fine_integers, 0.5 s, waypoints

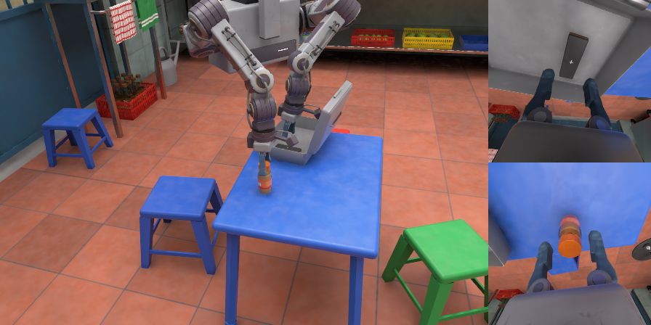R 409 -228 556, -1 0 -100, 73 -69 -1, 56. L 261 -36 531, -15 -8 -99, 49 -87 0, 45. Base. Camera 1209 -739 1178, -74 41 -54, 51 86 -5
40868,-22828,55610,-28825,-12399,101,5607,26101,-3602,53141,29851,7891,-2545,4514,0,0,0

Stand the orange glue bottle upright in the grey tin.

40751,-22852,52118,-28871,-12351,99,3507,26331,-3328,67482,30265,7061,-1800,7200,-13,-26,1
